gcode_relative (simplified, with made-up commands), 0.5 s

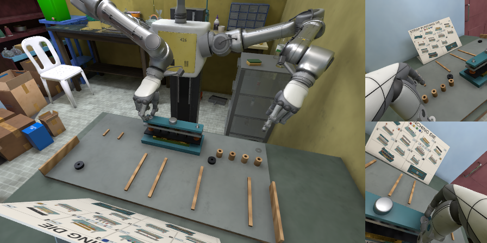R 610 43 114, 5 -1 -100, 96 -26 5, 6, tips 17 35 122, 18 66 124, 7 47 72, -11 45 64. L 549 459 151, 0 -34 -94, -99 16 -6, 69, tips 9 8 134, 16 -107 135, 6 -47 81, -11 -43 71. Base. Camera 1085 298 517, -75 -20 -63, -27 96 2

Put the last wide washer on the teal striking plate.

T1 G91 G1 X-0.4 Y-0.3 Z6.1 A0.0 B0.0 C0.0 S14.7
T1 M100 (thumb) -1.1 -7.8 0.0
T1 M100 (index) -1.0 8.8 0.0
T1 M100 (middle) 0.0 0.0 5.7
T1 M100 (ring) 0.0 -0.4 4.6
T2 G91 G1 X3.4 Y2.0 Z-23.5 A3.9 B-0.4 C-0.1 S40.7
T2 M100 (thumb) 3.1 -15.2 -4.9
T2 M100 (index) 0.1 16.9 -8.0
